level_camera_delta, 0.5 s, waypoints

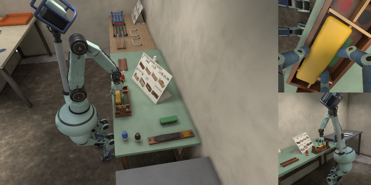R -181 1045 961, 1 100 2, 99 -1 13, 56, tips 0 -39 147, 30 17 146, -30 18 146. Base. Camera 1139, 0 73 69, 100 1 0

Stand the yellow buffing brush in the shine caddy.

R500528498499500500485t500509498i499493499m501494499 B500500500
